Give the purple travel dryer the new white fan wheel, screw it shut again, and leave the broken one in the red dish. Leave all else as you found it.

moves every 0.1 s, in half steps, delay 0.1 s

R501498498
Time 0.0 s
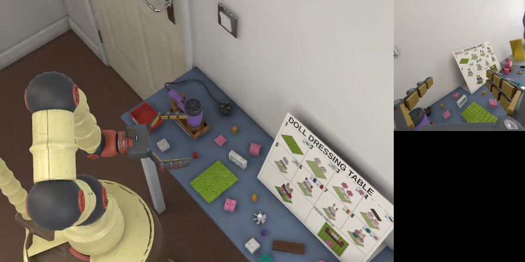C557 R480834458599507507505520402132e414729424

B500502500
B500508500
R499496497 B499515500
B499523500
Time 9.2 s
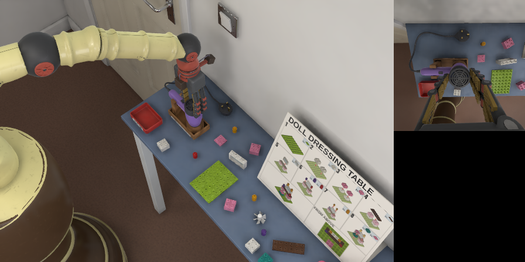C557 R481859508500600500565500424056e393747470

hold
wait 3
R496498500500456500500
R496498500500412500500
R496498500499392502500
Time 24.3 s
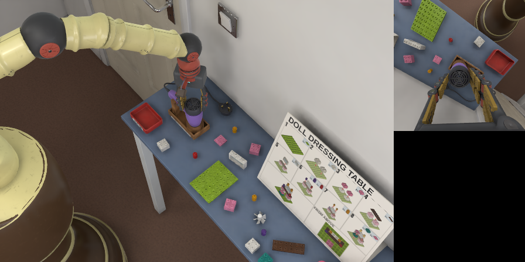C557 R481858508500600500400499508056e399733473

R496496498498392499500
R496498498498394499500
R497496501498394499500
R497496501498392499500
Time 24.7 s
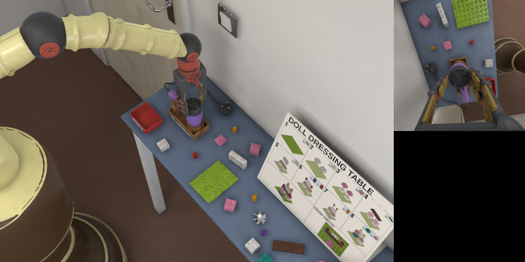C557 R481858508500600500418500442056e399733472

R497496501498392499500
R496496498500394500500
R496496498500400500500
R496492498500436500500
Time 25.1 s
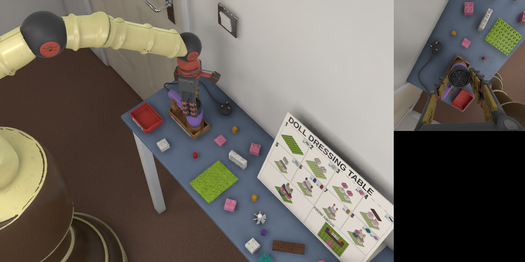C557 R481858508500600500483500401056e400732473

R498488499
R498484499
R496482498
R496480498
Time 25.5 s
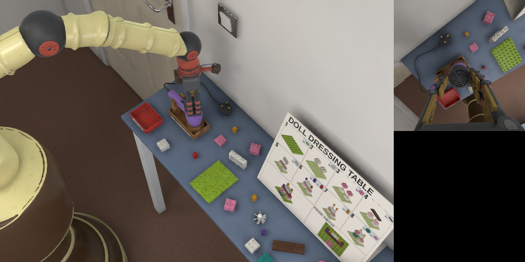C557 R481856508500600500511500401056e399731472

R498484499
R498490499
R497494501
hold
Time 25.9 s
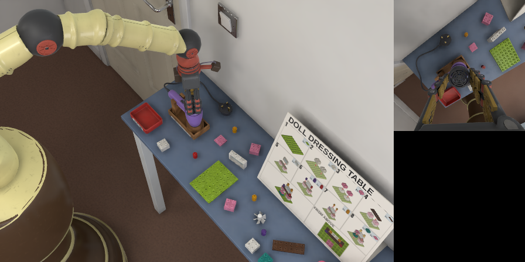C557 R481854508500600500511500401056e399730472

hold
R489486485501508498500
R480478466501520498500
R463480437500538500500
R448494416499556502500
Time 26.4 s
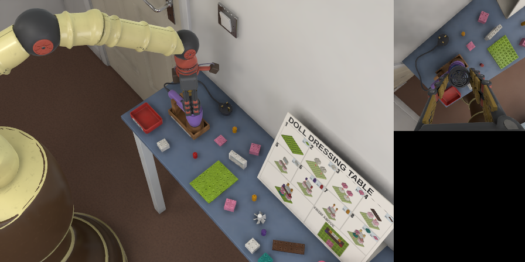C557 R479852505501600500505500400056e396728470

R446516406500572500500
R452536413500580500500
R464570440499582502500
R479598467497580501500
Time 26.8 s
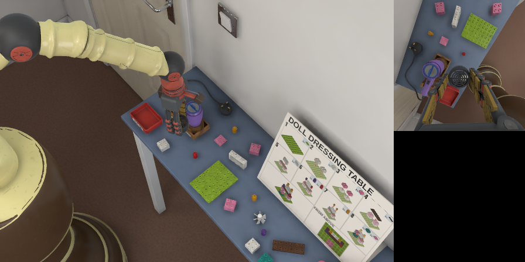C557 R468857485500600501450501414056e390724461

R490610487497572501500
R494602498499558497500
R496578500499538497500
R496554500501518498500
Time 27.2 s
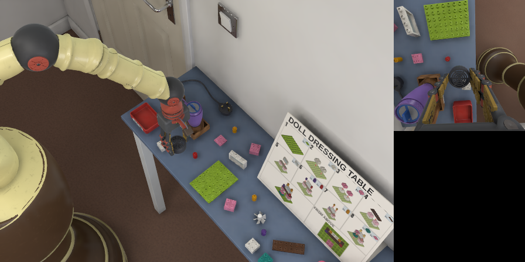C557 R467880483499600499415499447056e399735463

R496534498501506498500
R496526498501502498514
hold
R499500502
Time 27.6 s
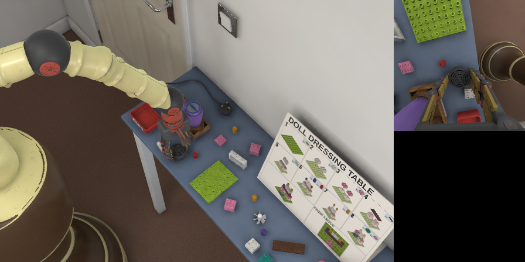C557 R467888482500600500412500452056e401739463

hold
hold
hold
hold
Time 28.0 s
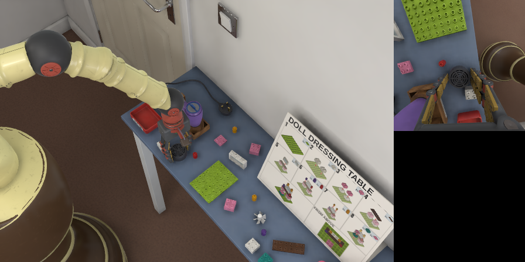C557 R467888483500600500412500452068e402739464

hold
hold
hold
R498474499
R498448499500506500470
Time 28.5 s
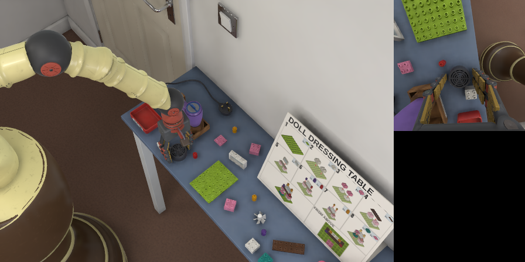C557 R467887483500600500412500452070e401738463

R498428499501532498500
R494426498500562500500
R498430499500580500500
R498436499499586502500
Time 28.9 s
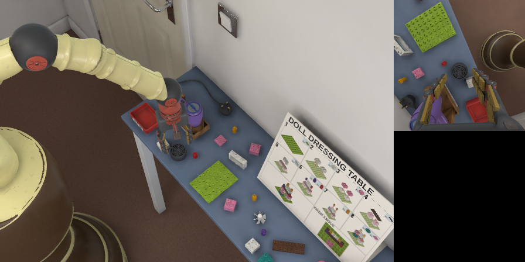C557 R467872483501600500401501488064e395729462

R498444499499588502500
R500446500500588500500
R500450504500588500500
R501452507500586500500
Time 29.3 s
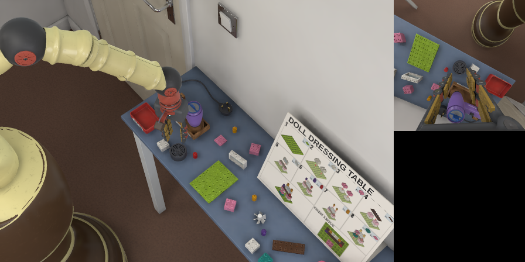C557 R467861483500600500414500551040e390724461

R506456516500586500500
R510462522500588500500
R514472528500588500500
R517478533501586498500
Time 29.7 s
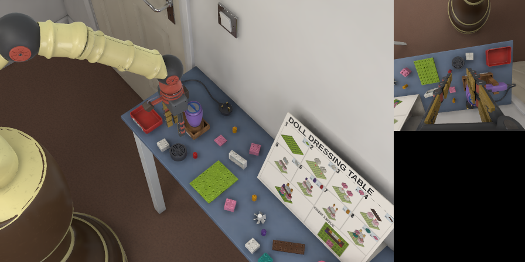C557 R470854487500600499462500592040e390722462

R517484537501586498500
R518490540501588498500
R522494542503588499500
R523496544503586499500
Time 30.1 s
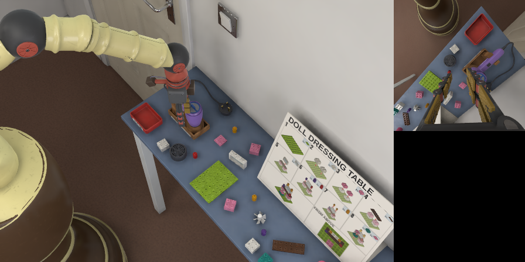C557 R473852495500600499517501599040e392723465

R524496547500584500500
R525496549500578500500
R521498543501560498500
R517496533502540496500
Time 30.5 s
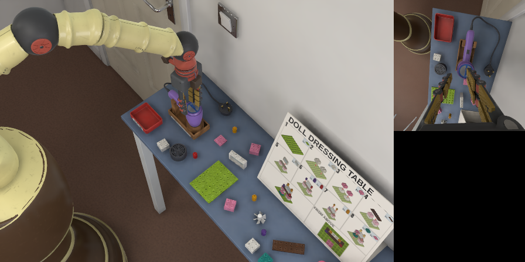C557 R480852506499600499572501570040e398728471

R506496516503522499500
hold
hold
hold
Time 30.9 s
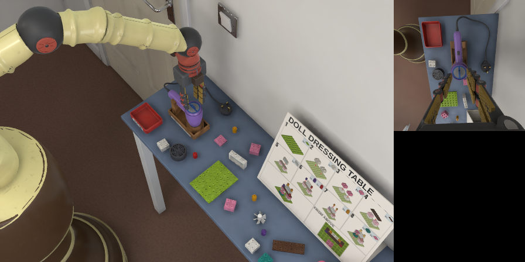C557 R481852508499600500578501562040e399728472

R497508501501496498478
R497520503499494497500
R496526500
R497520501
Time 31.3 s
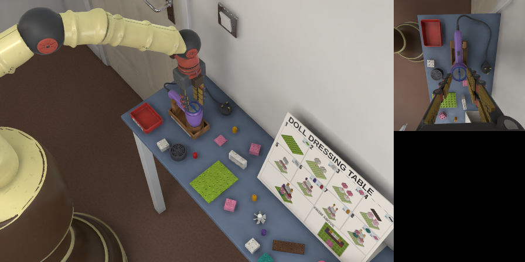C557 R481856509500600500577500564039e400730473

R496510498
Re504520502
hold
R498496499500500500482
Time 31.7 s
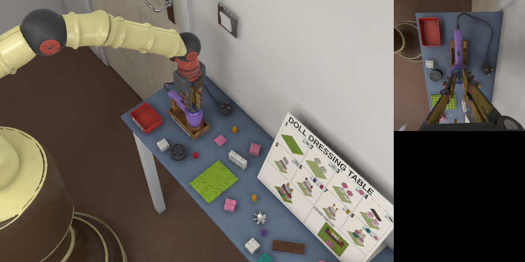C557 R481858508500600500577500564018e400731473

R498496499
hold
hold
hold
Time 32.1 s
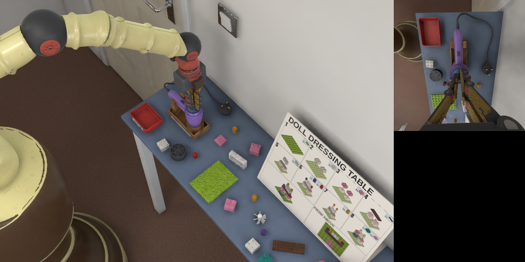C557 R481858508500600500577500564004e400732473

hold
hold
hold
hold
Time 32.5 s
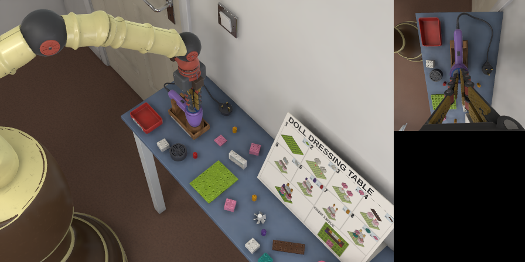C557 R481858508500600500577500564004e400731473

hold
R497474497500504500500
R502456490500514500500
R517460459500538500500
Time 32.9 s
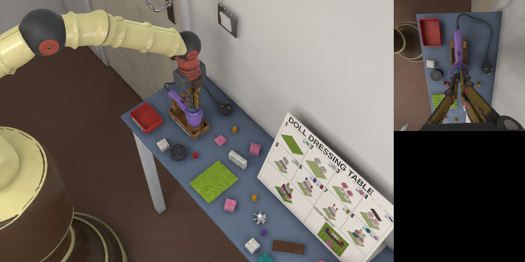C557 R481853508500600500579500561004e399729472

R530482428500562500500
R536502418502576501500
R533514425501582498500
R524534443499584497500
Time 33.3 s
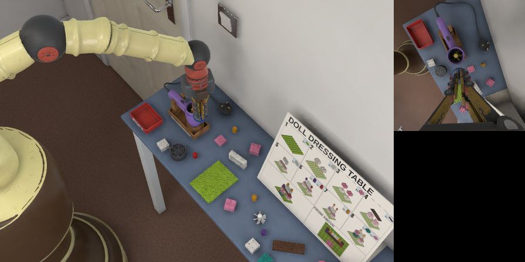C557 R489853492499600501599501513004e403730465

R514552462499584497500
R504570480498584499500
R499580493498582499500
R498586499499578497500
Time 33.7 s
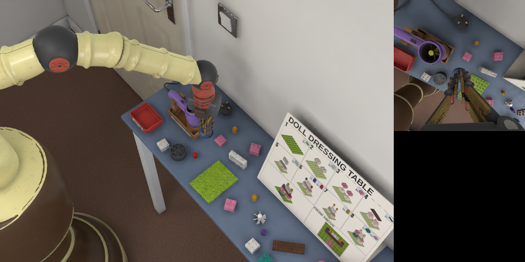C557 R491868487499600500588501453004e409738464

R497586501502570496500
R496570498502548496500
R494552498501524498500
R497534501501508498500
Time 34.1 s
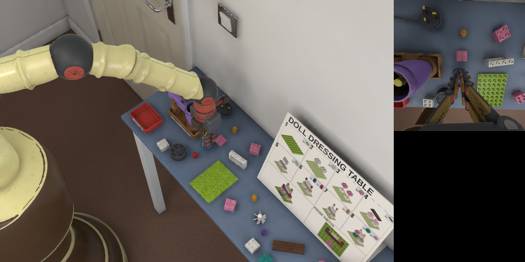C557 R491883487500600500566500425004e413745465

R497524501501502498512
R498510499
R496500498500500500500
hold
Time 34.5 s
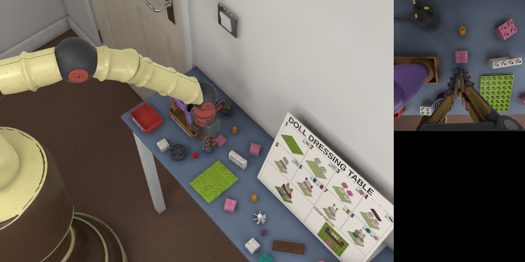C557 R491887487500600500565500424006e415749466

hold
hold
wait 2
R498474499503498499540
R497450501509494499540
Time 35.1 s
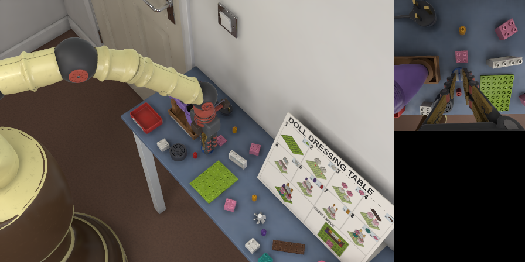C557 R491887487500600500565500424018e414748465

R497436501524486499540
R495440502538476496540
R497444501546470493540
R497448501550468490540
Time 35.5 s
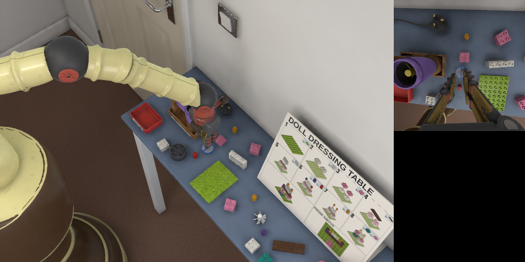C557 R491875488501598520574513434022e410740457

R497452503552470489540
R498454506552470485540
R496456505551472482540
R491458507552474480539
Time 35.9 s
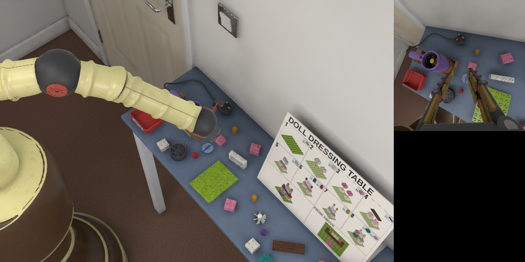C557 R491867488502587550586524456050e409740448

R486460514552476478500
R476468520553478477500
R469478528553480472500
R465488533551482471500
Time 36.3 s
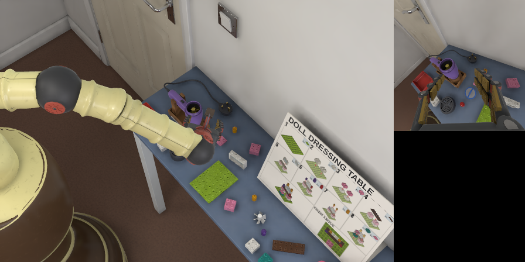C557 R489859491502563578596521481086e409745440

R462502538552484469500
R464516544549488471500
R474538546534494482500
R486552544516498492500
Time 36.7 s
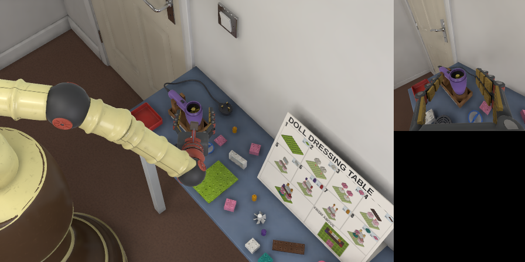C557 R482859499502531595600503497089e412758438

R492548536
R495534522
R496514509
Re486528503
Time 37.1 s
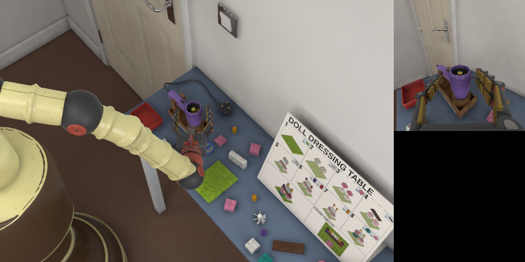C557 R481869506502524597600500498089e416769441

R496496498500500500500
Re489522500
hold
hold
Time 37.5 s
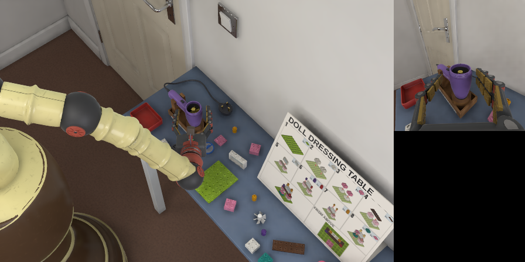C557 R481870506502524597600500498089e414771441

R497496501500500500460
R497496501500500500460
R496496500500500500460
R496496498
R498496499501500498460
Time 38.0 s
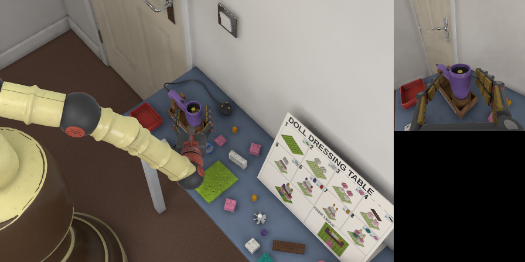C557 R481870507502524597600500498086e414770441

R498496499501500498460
R498496499500500500460
R496496500500500500460
R493496501500500500490
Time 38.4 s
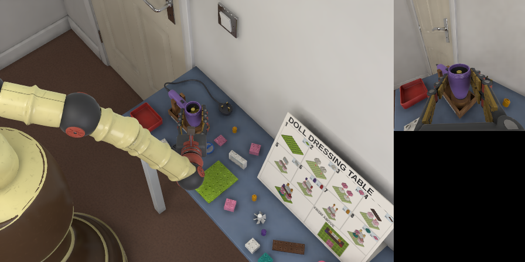C557 R481870506502524597600500498057e414771441

R494498500500500500490
R496498500500500500490
hold
hold
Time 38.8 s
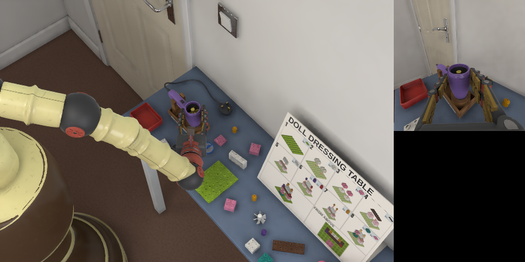C557 R481869506503524597600499497056e414771441

hold
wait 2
R495478502e494494500
R495462502499500502500e487484505
R494452500498500506500
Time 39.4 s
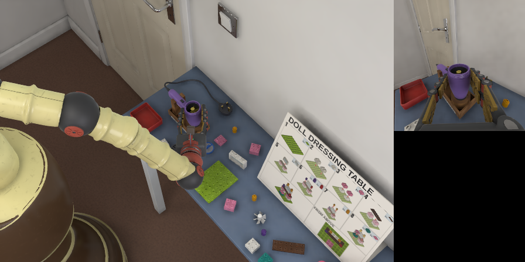C557 R481866507503525597600500497056e412768441

R493458497494502510500
R489464495486510524500
R489464491477518534500
R479470487476526538500
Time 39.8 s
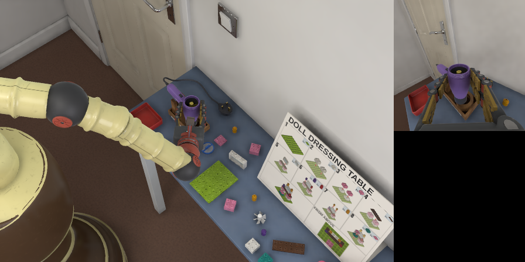C557 R480859506507535593598514487056e406755442

R470482483477528540500
R469490481480536542500
R467492480485538541500
R465496479489542541500
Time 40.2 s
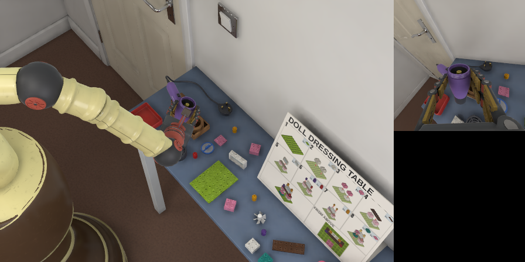C557 R474858502518553583583537458056e395740444

R460498481494542541500
R459498485496544542500
R454500490498546540500
R444500500503548540500
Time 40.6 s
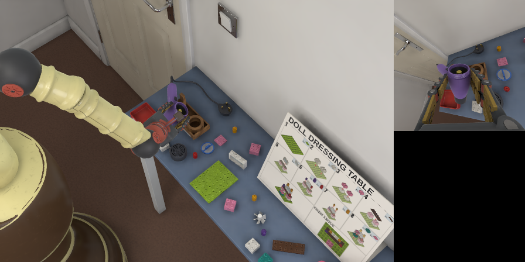C557 R465859498526563573550556434056e386730446

R433502515507550540500
R427504530509550541500
R423506544514548540500
R428506554518548540500
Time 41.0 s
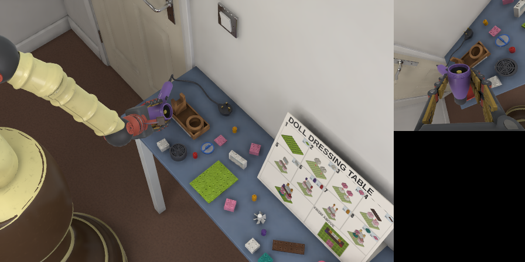C557 R450860504534567566504569427056e375724451

R432508560522548540500
R440508562528546538500
R449510561531544535500
R461512557536542534500
